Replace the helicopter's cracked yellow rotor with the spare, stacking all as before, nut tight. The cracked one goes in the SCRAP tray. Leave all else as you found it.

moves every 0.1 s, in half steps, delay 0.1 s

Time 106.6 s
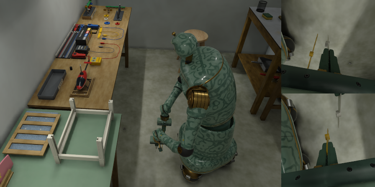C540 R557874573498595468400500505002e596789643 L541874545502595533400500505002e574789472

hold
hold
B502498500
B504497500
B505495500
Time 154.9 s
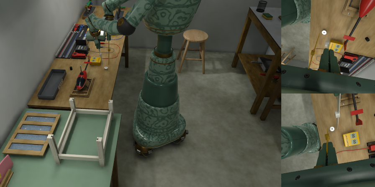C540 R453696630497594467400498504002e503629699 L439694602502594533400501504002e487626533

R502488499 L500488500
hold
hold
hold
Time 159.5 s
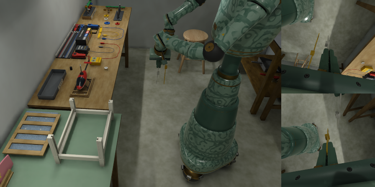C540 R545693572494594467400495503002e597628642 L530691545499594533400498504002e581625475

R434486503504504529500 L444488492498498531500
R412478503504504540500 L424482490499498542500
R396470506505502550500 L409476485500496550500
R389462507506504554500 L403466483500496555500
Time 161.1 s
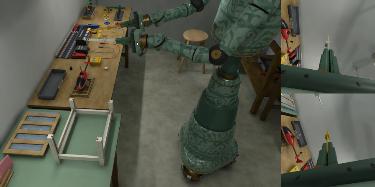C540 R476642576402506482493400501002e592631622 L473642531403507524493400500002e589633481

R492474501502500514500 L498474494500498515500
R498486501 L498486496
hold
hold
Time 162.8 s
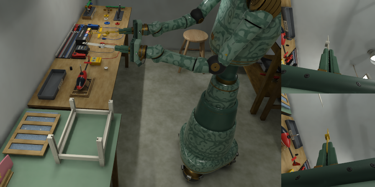C540 R475657576402500482500400500002e594651617 L472657530403500524500400500002e593654489

R500540500e502544499 L502540499e500542500
R502540499e502544499 L500540500e500542500
R503536501e500544500 L500536500e498542496
R501536502e500544500 L500536500e499542498
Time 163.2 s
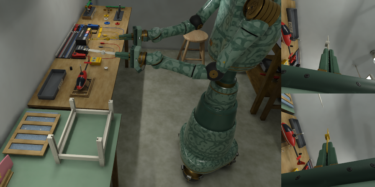C540 R475667576402500482500400500002e594661617 L472666530403500524500400500002e593664488

R500538500e500544500 L500538500e498542496
R502540499e499546498 L502540499e499544498
R500544500e501546497 L502542499e501544502
R500542500e499544498 L501542502e500544500
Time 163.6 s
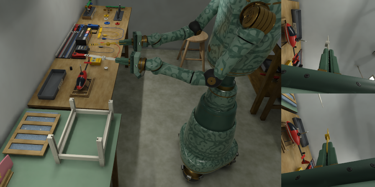C540 R475676576402500482500400500002e594670617 L472675530403500523500400500002e593674488

R501538502e500544500 L501538502e498542496
R501536502e501544502 L500536500e498542496
R502538499e501544502 L500536500e498542496
R502542499e501546497 L502540499e500544500
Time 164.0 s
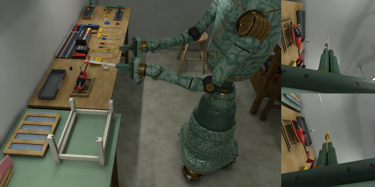C540 R474685576402500482500400500002e594680617 L472684530403500524500400500002e592683487

R500540500e502546499 L502540499e500544500
R500538500e499544503 L501538502e499544498
R500536500e499544503 L500538500e498542496
R502540499e500546500 L500540500e499544498
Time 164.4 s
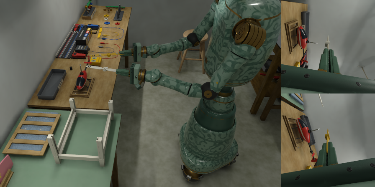C540 R474694576402500482500400500002e594690617 L472694530403500524500400500002e592693487

R502540499e500546500 L502540499e498544496
R501536502e499546503 L502538499e498544496
R501538502e499546503 L500538500e499544498
R500542500e500546500 L500540500e500544500
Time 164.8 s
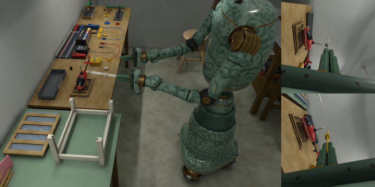C540 R474703576402500482500400500002e594701617 L472703530403500523500400500002e592703486

R500538500e498546501 L500538500e498544496
R502536499e499546503 L502538499e498544494
R503538501e499546503 L503538501e498544496
R501540502e500546500 L501540502e500544500
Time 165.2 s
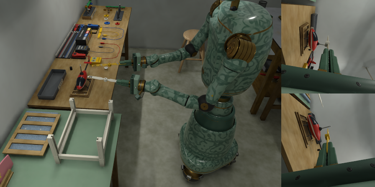C540 R475712576402500481500400500002e594711618 L472712530403500523500400500002e591713485

R501540502e500546500 L501538502e499544498
R500538500e500546500 L500536500e499544498
R500536500e498546501 L502536499e499544498
R502538499e498546501 L503538501e499544498
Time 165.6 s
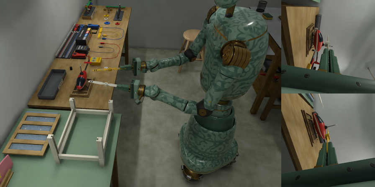C540 R474721576402500481500400500002e593721618 L472721530403500523500400500002e591722485

R502536499e498546501 L500536500e499544498
R500536500e500546500 L500536500e499544498
R501534502e500546500 L502536499e498544496
R503530501e499546503 L502530499e497542493
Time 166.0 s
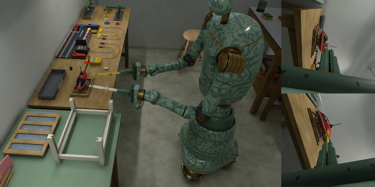C540 R474729576402500482500400500002e593732618 L472729530403500523500400500002e591732484

R502524499e496542506 L500522500e494540492
R500516500e496530502 L501516502e496530495
R500508500e499518498 L501510502e500516500
Le502506504
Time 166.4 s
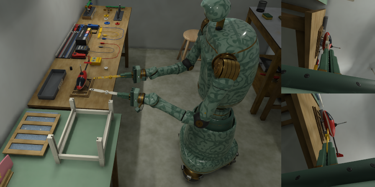C540 R474734576402500482500400500002e593739619 L472734530403500523500400500002e590739483

L502500499
hold
hold
hold
R503512501500502500500 L500512500
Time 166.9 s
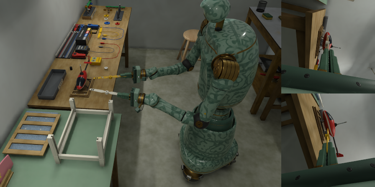C540 R474734576402500482500400500002e593739619 L472734530403500523500400500002e590739483

R503526501 L500524500
R501536502 L500536500
R500542500 L501544502
R503538501 L500536500
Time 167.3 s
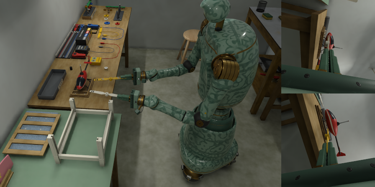C540 R474740576402500482500400500002e596739612 L472740530403500524500400500002e593740489

R502526499e509502474 L502524499
R502516499e499500494 L502516499
R502508499e498500505 L500510500
R500506500
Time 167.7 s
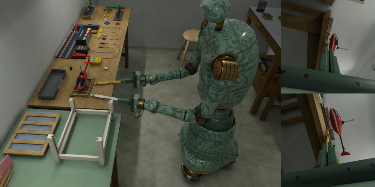C540 R475745576402500482500400500002e597740610 L472745530403500524500400500002e595741495

R500506500
hold
hold
Re492498517
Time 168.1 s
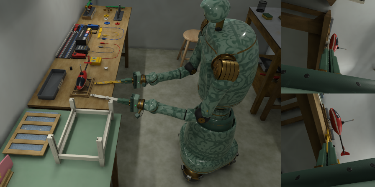C540 R475745576402499482501400500002e597740610 L472746531403500523500400500002e595741495

R499504498e479496546
R499502498e467492565
Re462486567
Re458480564
